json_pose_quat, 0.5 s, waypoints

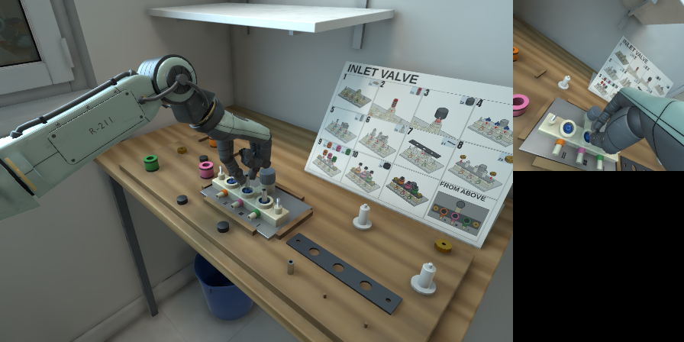R 386 -384 99, 0 -7 -100, 45 -89 6, 0, tips 20 45 149, 21 71 150, 8 53 82, -13 49 73. Base. Camera -176 -351 448, 85 -8 -52, -11 -99 -2
{"arm": {"position": [0.386, -0.384, 0.099], "rotation": [0.033, 0.973, 0.229, -0.009], "gripper": 0.000, "thumb": [0.020, 0.045, 0.149], "index": [0.021, 0.071, 0.150], "middle": [0.008, 0.053, 0.082], "ring": [-0.013, 0.049, 0.073]}, "base": [0.000, 0.000, 0.000]}

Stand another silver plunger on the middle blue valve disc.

{"arm": {"position": [0.386, -0.384, 0.089], "thumb": [0.020, 0.048, 0.148], "index": [0.021, 0.068, 0.149]}}
